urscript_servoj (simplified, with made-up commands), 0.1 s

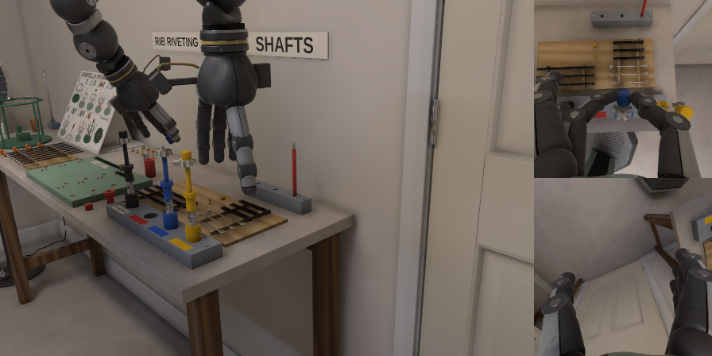R joints -39 133 22 112 -54 21 52, 483 -374 274, 0 0 -100, 0 100 0, 126, tips 0 -75 145, 23 74 147, 0 74 147, -23 74 147. L joints 118 -9 -122 121 -74 -12 -37, 457 26 237, 51 20 -84, 30 -95 -4, 15, tips 0 18 144, 23 -82 143, 0 -14 146, -23 -81 143. Torso joints 834. Base. Camera 325 -989 465, 30 90 -32, 94 -33 -4
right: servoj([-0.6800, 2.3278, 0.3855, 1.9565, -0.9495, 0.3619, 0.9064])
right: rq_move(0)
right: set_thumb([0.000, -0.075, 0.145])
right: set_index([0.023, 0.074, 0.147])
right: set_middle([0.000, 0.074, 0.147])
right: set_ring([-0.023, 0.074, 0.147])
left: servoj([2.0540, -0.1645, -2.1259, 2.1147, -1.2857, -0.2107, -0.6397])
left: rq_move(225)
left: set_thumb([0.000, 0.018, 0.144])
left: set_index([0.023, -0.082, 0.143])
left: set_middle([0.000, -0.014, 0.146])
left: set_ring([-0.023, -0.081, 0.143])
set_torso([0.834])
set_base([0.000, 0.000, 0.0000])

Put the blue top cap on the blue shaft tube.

right: servoj([-0.6809, 2.3287, 0.3862, 1.9560, -0.9493, 0.3621, 0.9072])
left: servoj([2.0559, -0.1518, -2.1175, 2.1144, -1.2796, -0.1944, -0.6568])
left: rq_move(255)
left: set_thumb([0.000, 0.014, 0.143])
left: set_middle([0.000, -0.007, 0.144])
left: set_ring([-0.023, -0.082, 0.143])
set_base([0.000, 0.000, -0.0001])
